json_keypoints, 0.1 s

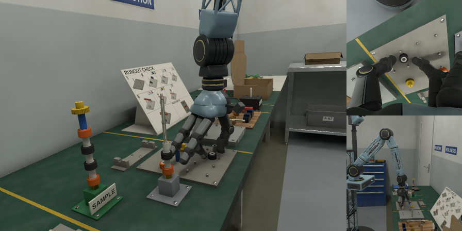R 564 9 799, 0 5 -100, 16 99 5, 41, tips 0 -33 176, 30 124 157, 0 31 178, -30 123 158. Camera 184 495 1079, 72 -64 -27, -68 -73 -7
{"arm": {"points": [563.4, 3.2, 918.6, 559.0, -20.7, 797.2, 568.7, 39.0, 800.2], "thumb": [0.0, -33.3, 175.9], "index": [30.3, 124.2, 157.3], "middle": [0.0, 30.5, 178.0], "ring": [-30.3, 123.3, 158.4]}}

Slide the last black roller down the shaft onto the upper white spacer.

{"arm": {"points": [563.3, 3.0, 911.4, 559.9, -16.2, 790.3, 568.0, 34.6, 792.9], "thumb": [0.0, -28.3, 175.9], "index": [30.3, 124.3, 157.2], "middle": [0.0, 25.5, 178.0], "ring": [-30.3, 124.9, 157.0]}}
